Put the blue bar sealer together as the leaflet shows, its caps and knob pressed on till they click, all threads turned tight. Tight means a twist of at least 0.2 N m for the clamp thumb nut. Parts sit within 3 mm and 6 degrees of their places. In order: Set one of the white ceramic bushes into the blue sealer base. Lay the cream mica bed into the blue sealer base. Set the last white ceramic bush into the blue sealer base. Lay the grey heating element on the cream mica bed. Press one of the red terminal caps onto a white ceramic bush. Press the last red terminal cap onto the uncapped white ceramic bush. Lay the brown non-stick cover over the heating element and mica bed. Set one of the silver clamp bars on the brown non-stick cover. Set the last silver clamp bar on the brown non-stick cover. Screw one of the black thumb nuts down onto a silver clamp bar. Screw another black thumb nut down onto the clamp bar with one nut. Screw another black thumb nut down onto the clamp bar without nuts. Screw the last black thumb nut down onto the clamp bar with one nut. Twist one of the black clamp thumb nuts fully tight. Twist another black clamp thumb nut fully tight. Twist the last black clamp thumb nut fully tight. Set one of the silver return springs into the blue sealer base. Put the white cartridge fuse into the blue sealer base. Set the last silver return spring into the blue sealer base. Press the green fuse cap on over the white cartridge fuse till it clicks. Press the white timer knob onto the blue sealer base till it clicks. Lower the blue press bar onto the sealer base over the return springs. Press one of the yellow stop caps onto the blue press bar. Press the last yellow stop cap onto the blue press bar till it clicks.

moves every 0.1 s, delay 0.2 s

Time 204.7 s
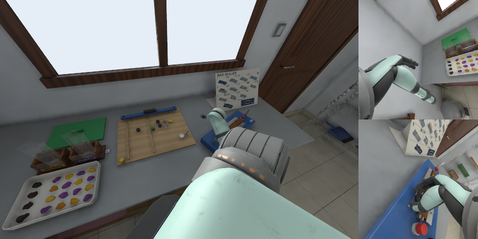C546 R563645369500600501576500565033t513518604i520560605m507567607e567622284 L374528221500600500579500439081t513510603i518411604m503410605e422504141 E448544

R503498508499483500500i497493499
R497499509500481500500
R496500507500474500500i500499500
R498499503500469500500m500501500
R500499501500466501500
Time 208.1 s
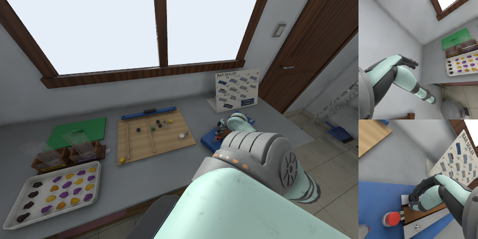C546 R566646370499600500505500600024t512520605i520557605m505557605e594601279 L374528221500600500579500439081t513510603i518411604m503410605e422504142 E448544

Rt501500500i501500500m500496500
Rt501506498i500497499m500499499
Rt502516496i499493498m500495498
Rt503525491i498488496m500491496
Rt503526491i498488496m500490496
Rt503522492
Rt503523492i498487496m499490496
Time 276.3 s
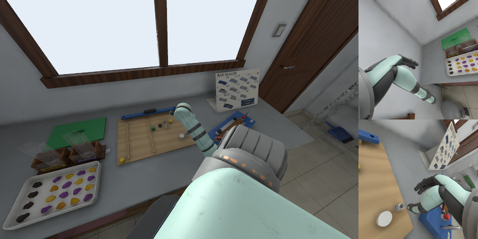C546 R516640375500600500564500577037t512514605i520564605m505564605e547624305 L374528221500600500579500439081t513510603i518411604m503410605e422504142 E448544

R450500514500488501500e479490525
R450500514500488501500e478488525
R450500513500488501500e477486524
R455502512501489501500
R463508511501491501500
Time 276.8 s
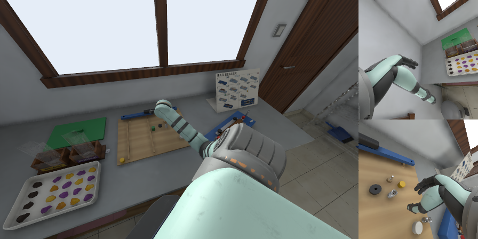C546 R487641382501600499544500590037t512514605i520564605m505564605e534619319 L374528221500600500579500439081t513510603i518411604m503410605e422504142 E448544

R475511507500494501500
R490510502500497502500
R499507500
R502504500
hold
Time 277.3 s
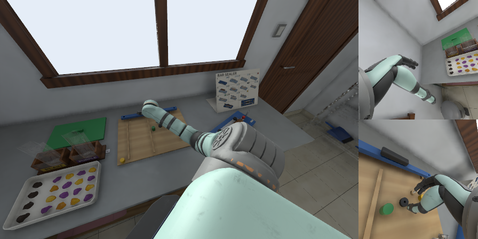C546 R470646387501600500531500595037t512514605i520564605m505564605e526614326 L374528221500600500579500439081t513510603i518411604m503410605e423504141 E448544

hold
hold
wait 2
R502498498
hold
R501498499
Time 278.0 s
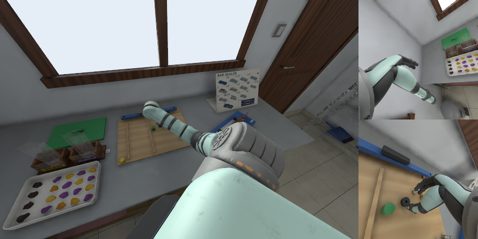C546 R470647387500600500531500595037t512514605i520564605m505564605e526614326 L374528221500600500579500439081t513510603i518411604m503410605e422504141 E448544

hold
hold
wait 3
R501504500
R500511500
R500517500500500499500
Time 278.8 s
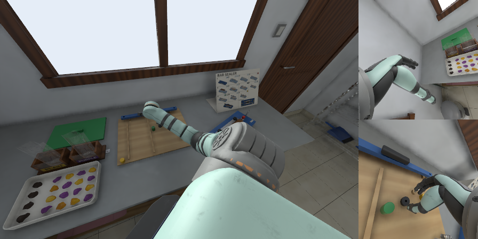C546 R470647387500600500531500595037t512514605i520564605m505564605e526614326 L374528221500600500579500439081t513510603i518411604m503410605e422504141 E448544

R501521500
R501517499
R501509499e503499502
R501503499
hold
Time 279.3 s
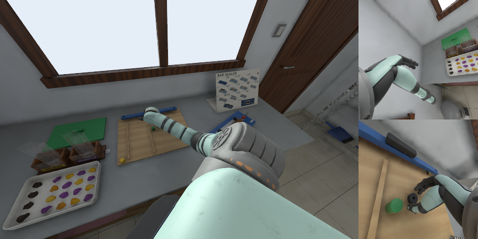C546 R470657387501600500531500595037t512514605i520564605m505564605e527615325 L374528221500600500579500439081t513510603i518411604m503410605e422504141 E448544

hold
Rt500503500i500497500m500497500
Rt500505500i500495500m500495500
Ri500495500m500495500
Rt500505500i500494500m500495500
Rt500505500i500494500m500495500
Ri500494500m500495500
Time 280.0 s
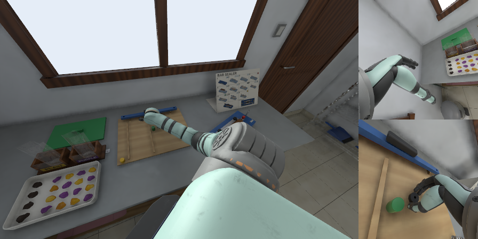C546 R470658387501600500531500595030t512518605i520560605m505560605e527614326 L374528221500600500579500439081t513510603i518411604m503410605e422504141 E448544

Rt500505500i500494500m500495500
Rt501500500i500499500m500495500
Rt501504499i499498499m500499499
Rt501509498i499496499m500498499
R501498500t500508498i499497499m500499499
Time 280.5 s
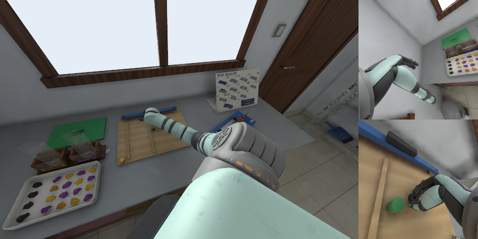C546 R470657387501600500531500595021t512520605i520554606m505554606e527614326 L374528221500600500579500439081t513510603i518411604m503410605e422504141 E448544

R500493500i500496499m500498499
R502485500
R508473499m500497499
R517466499
R532474499
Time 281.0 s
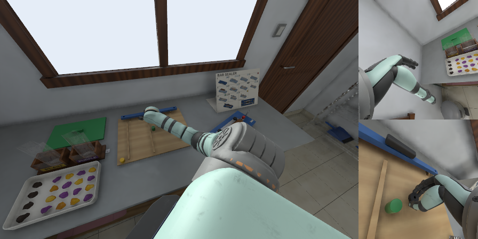C546 R470655387501600500531500595020t512522604i520555606m505555605e527614326 L374528221500600500579500439081t513510603i518411604m503410605e422504141 E448544

R546485500t501507499i499495499e538501496
R553491500t501508499m500497499e545498495
R554494500
R553496499
R554496499
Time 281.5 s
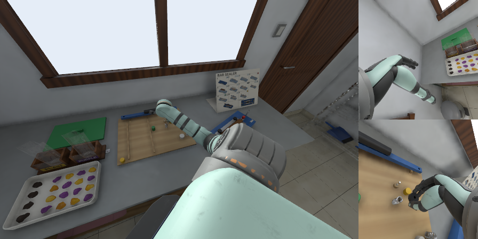C546 R489643387500600500531499595020t512521605i520554606m505554605e543615323 L374528221500600500579500439081t513510603i518411604m503410605e422504141 E448544

R553495499
R553495499e544485487
R553495499500500500500
R553495499
R553495500
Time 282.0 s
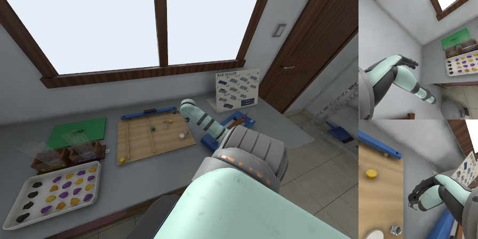C546 R519641387500600500530500595020t512522605i520554606m505554605e568610316 L374528221500600500579500439081t513510603i518411604m503410605e422504142 E448544

R554495500
R553495499
R553495499
R553495499
R553495499
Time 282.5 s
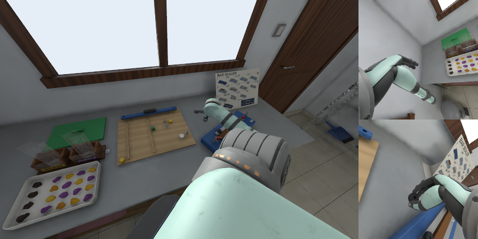C546 R548639387500600500530500595020t513522605i520554606m505554605e587600306 L374528221500600500579500439081t513510603i518411604m503410605e422504142 E448544

R552495499
R552495499
R553495499
R553495499
R552495500
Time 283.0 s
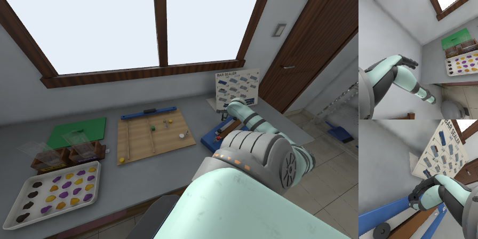C546 R578637387500600500530500595020t513522605i520554606m505554605e597591296 L374528221500600500579500439081t513510603i518411604m503410605e422504142 E448544

R550496500
R543501499
R534507499
R518509500
R505508500
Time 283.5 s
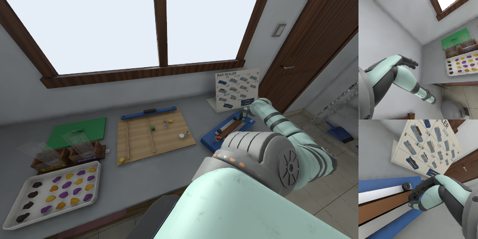C546 R606636388500600500530500595020t513522605i520554606m505554605e602584292 L374528221500600500579500439081t513510603i518411604m503410605e422504142 E448544

R500505499
R499502499
hold
hold
hold
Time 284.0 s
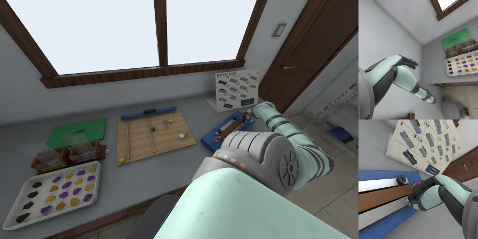C546 R611641387500600500530500595020t513522605i520554606m505554605e601585292 L374528221500600500579500439081t513510603i518411604m503410605e422504142 E448544

R499498500
hold
R497498500
hold
hold
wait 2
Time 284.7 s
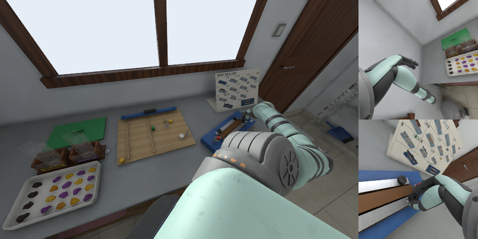C546 R610641388500600500530500595020t513522605i520554606m505554605e601585293 L374528221500600500579500439081t513510603i518411604m503410605e422504142 E448544

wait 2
R501502499
R501506499
R501508499
R500508499500504500500
R499505499499523500500
R499501500499543500500
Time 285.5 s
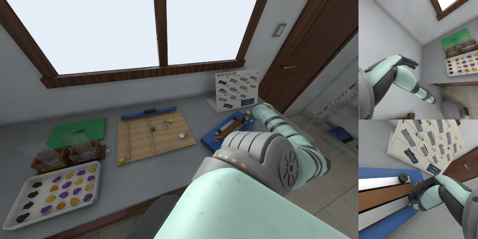C546 R611643387500600500530500595020t513522605i520554606m505554605e600587293 L374528221500600500579500439081t513510603i518411604m503410605e422504142 E448544

R500500500500552500500
R500499500500550499500
R500499501500531498500
R500499501500511499500
hold
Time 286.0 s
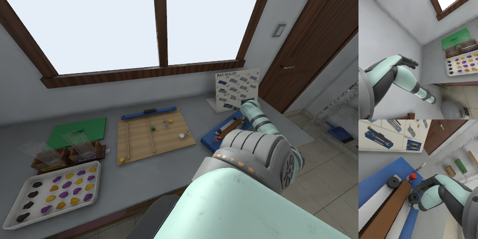C546 R611645387499600500586501551020t512522605i520554606m505554605e592597301 L374528221500600500579500439081t513510603i518411604m503410605e422504142 E448544

hold
R500500500t501504499i500498499m500499500
R500500499t499500500i500499500m500500501
R502500493t500499500i500501500m500501500
R506500487t500498500i500502500m500502500
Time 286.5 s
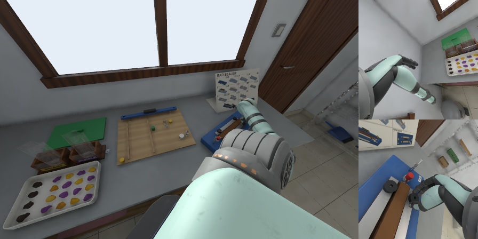C546 R611645388500600500590500543020t511521605i520554606m505554605e590598303 L374528221500600500579500439081t513510603i518411604m503410605e422504142 E448544

R511500490t500497500i499502500m500503499
R511499499t500496500i499502500m500504500
R500498517t501497500i500505500m500505500
R486498530t502499500
R476498520m500502500
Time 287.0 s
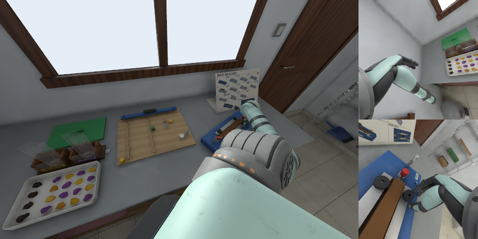C546 R615645385500600500590500543026t511518605i520557606m505557605e591598300 L374528221500600500579500439081t513510603i518411604m503410605e422504142 E448544

R476498500t509507500
R493499477t503503500
R512498464t501502500
R523498476
R522498499i498494499m499495499
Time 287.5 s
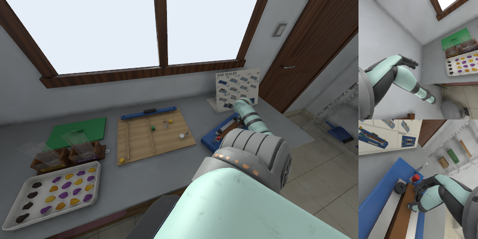C546 R607645387500600500590500543034t514517605i521561606m507566606e589600301 L374528221500600500579500439081t513510603i518411604m503410605e422504141 E448544

R506498522m500499499
R488499533
R477499522m500501500e490501519
R477499501t506507499e497505498
R493499477t502502499e507506476
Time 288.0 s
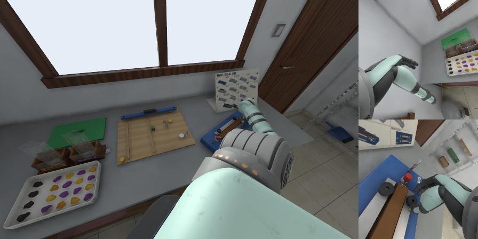C546 R612645391500600500590500543036t507512605i520560605m505560605e588598307 L374528221500600500579500439081t513510603i518411604m503410605e421504143 E448544

R512498463
R523498476t500499500m499494499
R522498499
R506498523
R488499534
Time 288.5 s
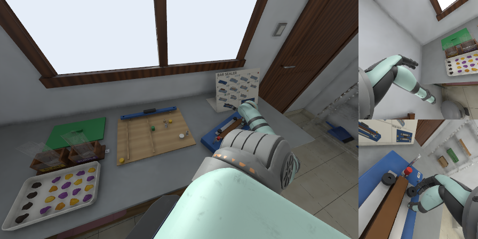C546 R612645382500600500590500543032t513518604i521562606m505562605e591599297 L374528221500600500579500439081t513510603i518411604m503410605e421504141 E448544

R477499521
R477499500t506507500
R493499477t502503500
R512498463t500501500e514500466
R523498476
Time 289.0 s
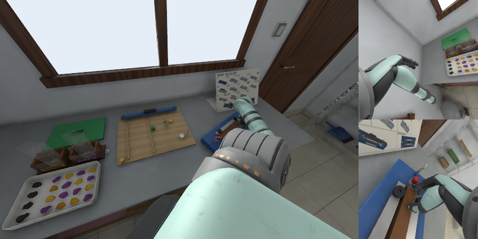C546 R607645390500600500590500543031t513517604i520560605m505561605e588599305 L374528221500600500579500439081t513510603i518411604m503410605e422504141 E448544

R522498499
R506498522
R488499533
R477499522
R477499501t507507500
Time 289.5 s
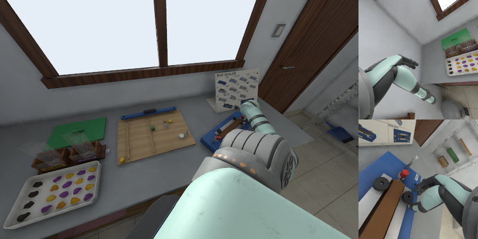C546 R614645387500600500590500543032t510516604i520560605m505561605e590598303 L374528221500600500579500439081t513510603i518411604m503410605e421504143 E448544

R493498477t502503500
R512498463e515500466
R523498476
R522498499
R506498523
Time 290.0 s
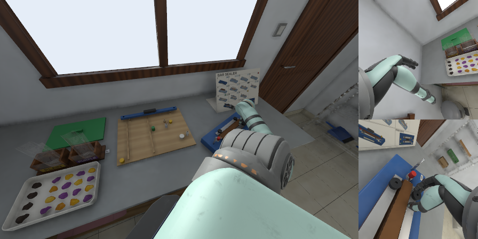C546 R609645383500600500590500543034t513518604i522566606m506564606e591600297 L374528221500600500579500439081t513510603i518411604m503410605e422504140 E448544

R488499534
R476499521
R476499501t508507500
R493499477t502503500
R513498463t501501500
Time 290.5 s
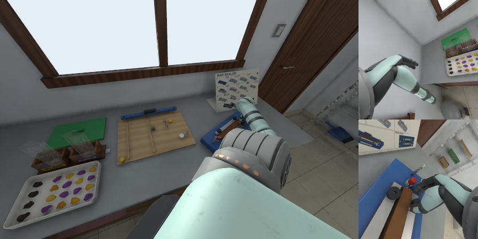C546 R609645392500600500590500543032t511516605i520560605m505561605e588598307 L374528221500600500579500439081t513510603i518411604m503410605e422504142 E448544

R523498476
R522498499
R506498522
R488499533t499499500e489495533
R477499522t503501500
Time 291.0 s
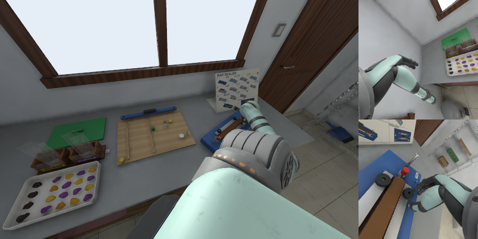C546 R614645384500600500590500543030t513518605i520561605m505561605e591599299 L374528221500600500579500439081t513510603i518411604m503410605e421504142 E448544

R477499501t507506500
R493499477t502503500
R512498463
R523498476
R522498499
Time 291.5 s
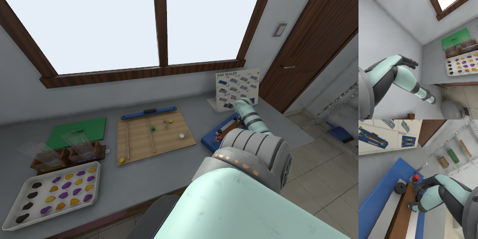C546 R607645387500600500590500543033t513518605i520560605m507566606e589600301 L374528221500600500579500439081t513510603i518411604m503410605e422504140 E448544

R506498523
R488499534
R477499521
R476500500t508507500e497506497
R493499477t502503499
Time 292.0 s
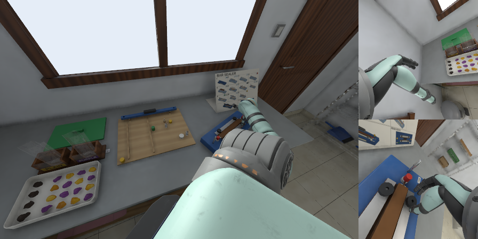C546 R612645391500600500590500543036t506512605i520560605m505561605e588598307 L374528221500600500579500439081t513510603i518411604m503410605e421504143 E448544

R513498464t501501500
R523498476t499500500
R522498499
R506498523
R488499533
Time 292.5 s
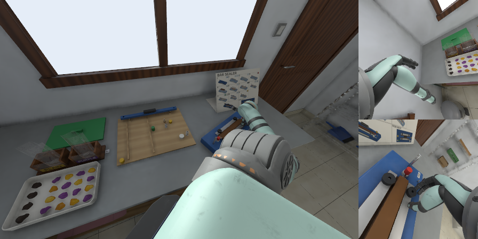C546 R612645382500600500590500543031t513519605i521562605m506561605e591599297 L374528221500600500579500439081t513510603i518411604m503410605e421504141 E448544

R477498521
R476499501t508507500
R493499477t503503500
R513498464t501501500e515500466
R523498476e513493481
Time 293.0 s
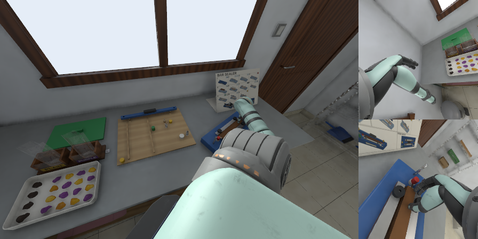C546 R607645390500600500590500543030t512517605i520560605m505561605e588600305 L374528221500600500579500439081t513510603i518411604m503410605e422504141 E448544

R522498499
R506498523
R490499534
R488498526
R495499512t509508500
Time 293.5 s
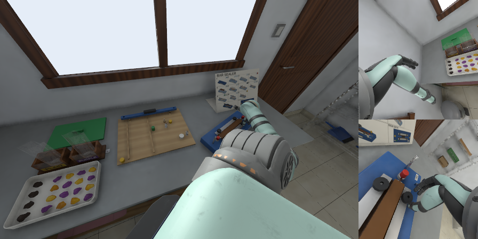C546 R614645388500600500590500543031t509516605i520560605m505561605e590598303 L374528221500600500579500439081t513510603i518411604m503410605e421504143 E448544

Rt503504499
Rt501501500
R498498497t499500500i500501500
R488498494
R481498489
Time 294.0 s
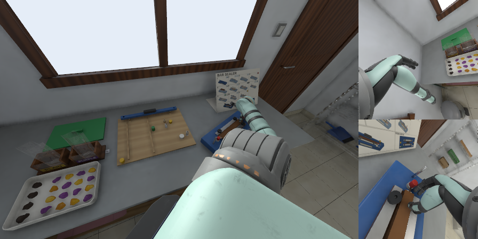C546 R611645393500600500590500543029t514519604i520560605m505561605e588597308 L374528221500600500579500439081t513510603i518411604m503410605e422504141 E448544

R493498475
R511499465
R522499478
R522498500i498493499m499495499e507489505
R507498522m500499500
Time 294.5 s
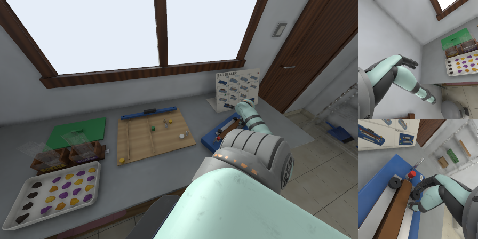C546 R609645383500600500590500543035t513518605i521566606m506564606e590600297 L374528221500600500579500439081t513510603i518411604m503410605e422504141 E448544

R489499533i500499500
R477498521
R476499501t508507500
R493499477t503503500
R513498464t501501500
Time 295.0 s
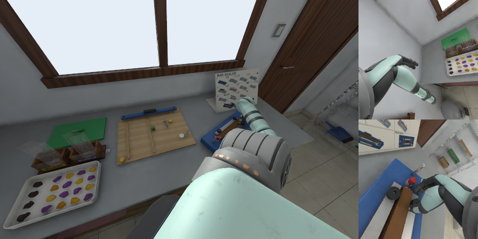C546 R609645392500600500590500543032t511516605i520560605m505560605e588598307 L374528221500600500579500439081t513510603i518411604m503410605e422504142 E448544

R523498476
R522498499t499500500m499495499
R506498522m500499500
R488499533
R477499522
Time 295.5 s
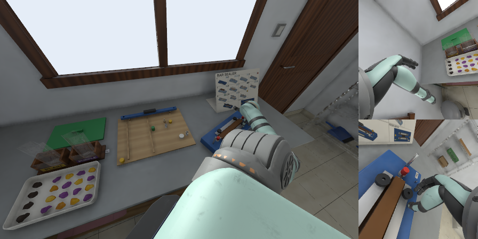C546 R614645384500600500590500543030t513518605i520561605m506561605e591598299 L374528221500600500579500439081t513510603i518411604m503410605e421504142 E448544

R476500501t508507500e496506498
R493499477t503503500
R513498464t501501500
R523498476
R522498498m499495499
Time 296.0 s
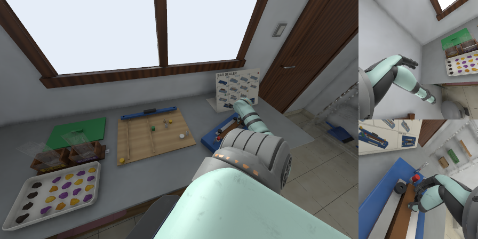C546 R607645387500600500590500543032t513518605i520560605m507566606e589600301 L374528221500600500579500439081t513510603i518411604m503410605e422504140 E448544

R506497522
R489499533m499500500
R477499522
R475501502t511506500
R493500478t504503500e507505476
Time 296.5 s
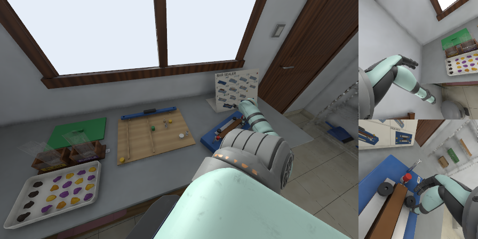C546 R612645391500600500590500543035t504513604i520560605m505560605e588598307 L374528221500600500579500439081t513510603i518411604m503410605e421504143 E448544

R511498465500499500500t501501500m501500500
R515498478500492500500t499500500m499494499
R512498496500485500500m499492498
R504497508500482500500i498495499m500497499
R498499511500481500500m500499500
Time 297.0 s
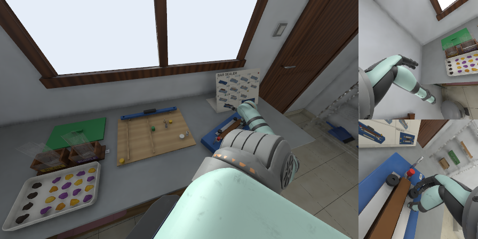C546 R610646383500600500588500548033t513518605i522565606m506562606e592599296 L374528221500600500579500439081t513510603i518411604m503410605e422504140 E448544

R497500508500475500500m500501500
R498500503500469500500i500501500
R500499500500466501500
R501498498500468501500i500501501
R500498498501481500500
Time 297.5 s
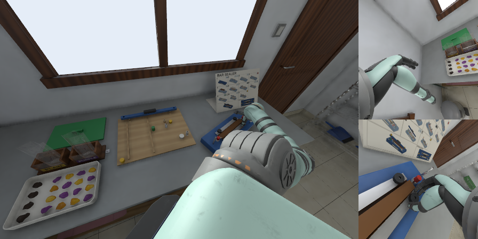C546 R610646387501600499558500581029t513518604i520560605m505560605e597592294 L374528221500600500579500439081t513510603i518411604m503410605e422504141 E448544

hold
R499498500500499500500
hold
hold
hold
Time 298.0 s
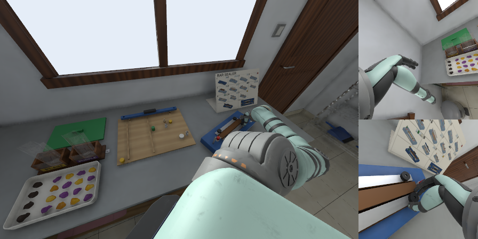C546 R610646387500600500531500595030t513518604i520561606m505561605e600587293 L374528221500600500579500439081t513510603i518411604m503410605e421504142 E448544

hold
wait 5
R500499500t500505500i500494500m500496500
hold
Rt500505500i500494499m500496500
R499500499500502500500t500499500i500493499m500496500
